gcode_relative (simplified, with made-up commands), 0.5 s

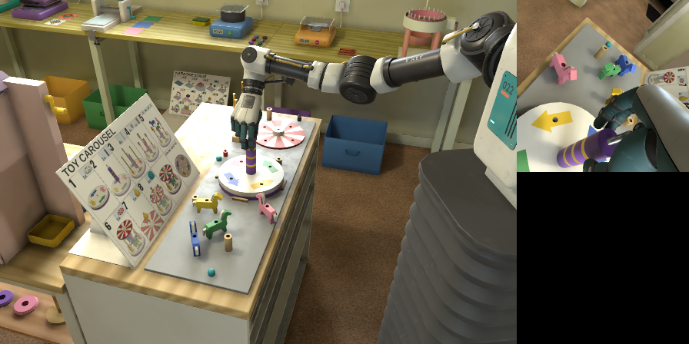R 455 -513 950, 0 0 -100, 40 92 0, 36, tips 15 21 125, 23 72 126, 6 73 125, -10 40 66, -22 39 59. Base. Camera 560 622 1652, -9 -81 -58, -99 11 0

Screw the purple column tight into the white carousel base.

G91 G1 X1.5 Y1.1 Z-0.7 A0.0 B0.0 C0.0 S35.5
